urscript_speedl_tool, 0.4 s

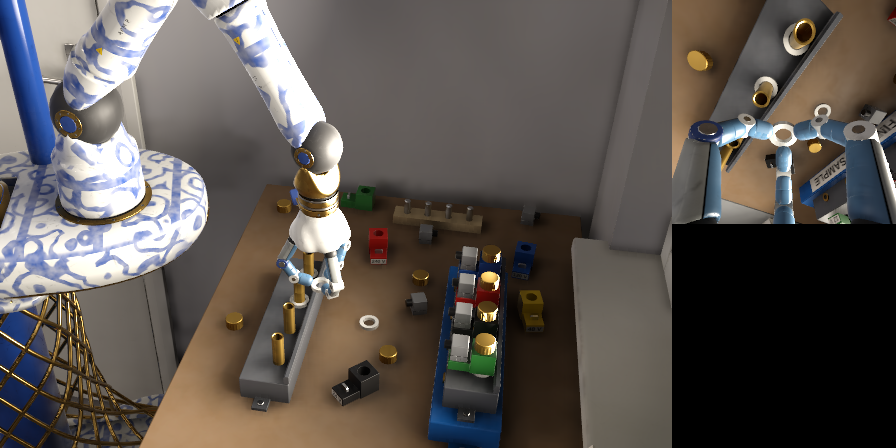R -24 839 1020, 2 100 0, 99 -2 -10, 26, tips 0 -22 132, 17 10 132, -18 10 133. Base. Camera 1758, 0 58 82, 100 0 0

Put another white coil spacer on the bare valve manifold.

speedl(in_tool([-0.100, -0.098, -0.011, 0.00, -0.01, 0.20]), a=5)
rq_move(236)
set_thumb([0.000, 0.000, 0.000])
set_index([0.000, 0.000, 0.000])
set_middle([0.000, 0.000, 0.000])
set_base([0.000, 0.000, 0.000])
